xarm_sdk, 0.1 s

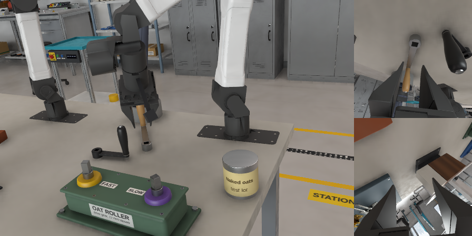R 329 -363 114, 50 50 -71, -13 85 51, 75. L 172 96 66, -34 -25 -90, 55 -83 2, 36. Camera 810 520 400, -81 -42 -40, -41 90 -11
right.set_servo_cartesian([328.6, -363.2, 113.6, 144.3, 29.4, 169.1])
right.set_gripper_position(850)
left.set_servo_cartesian([172.5, 95.5, 66.4, 178.4, 25.2, 32.8])
left.set_gripper_position(412)

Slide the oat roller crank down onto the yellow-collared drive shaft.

left.set_servo_cartesian([170.6, 95.5, 54.6, 179.0, 25.3, 33.0])
left.set_gripper_position(410)
